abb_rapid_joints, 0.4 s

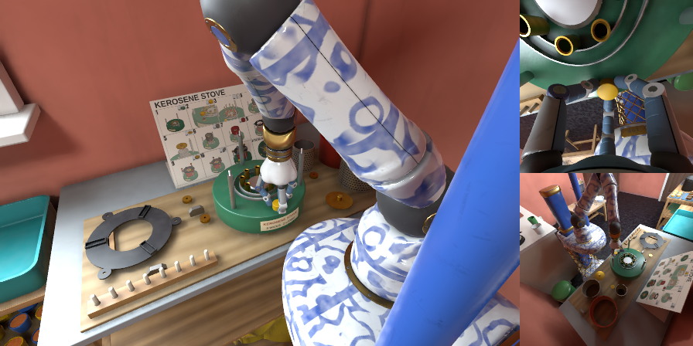R joints -68 40 -68 137 61 44 93, 362 56 874, 0 1 -100, -76 -65 -1, 27, tips 0 -20 146, 22 9 146, -15 14 146. Torso joints 540. Base. Camera -107 336 1366, 73 -36 -58, -46 -89 -3
MoveAbsJ [-68.3,40.3,-68.0,137.3,61.2,44.3,93.3], vmax, fine, tool0;
g_MoveTo 27.0;
Set_thumb [0.0,-20.1,145.8];
Set_index [22.0,9.0,146.2];
Set_middle [-15.0,14.2,145.6];
Set_torso [539.5];
Set_base [0.0,0.0,0.0];

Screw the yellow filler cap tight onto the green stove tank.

MoveAbsJ [-68.4,40.1,-68.3,137.4,60.8,44.5,93.5], vmax, fine, tool0;
g_MoveTo 36.6;
Set_thumb [0.0,-27.4,145.6];
Set_index [26.2,12.8,145.3];
Set_middle [-22.4,16.9,145.6];
Set_base [0.0,0.1,0.0];
